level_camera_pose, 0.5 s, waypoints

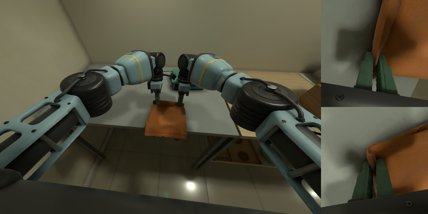R 103 423 395, -10 95 -30, -8 -31 -95, 8. L -14 421 408, 4 95 -32, -9 -31 -95, 7. Base. Head 6 49. Camera 1254, 0 75 66, 100 0 0
R526606349490595470492469405008 L496605352504595468491469405007 B500500500 E500500

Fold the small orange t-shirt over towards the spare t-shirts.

R526606349490595470492469405018 L496605352504595468491469405017
